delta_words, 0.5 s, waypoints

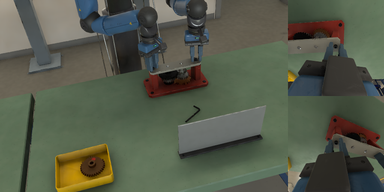R -31 690 1052, 0 100 0, 72 0 70, 22. L 158 691 1094, 0 100 0, 100 0 -3, 21. Base. Camera 807, -6 63 78, 100 10 0

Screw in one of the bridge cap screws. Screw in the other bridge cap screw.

R cw 7 close 15 L away 1 cw 7 close 15 B500500500
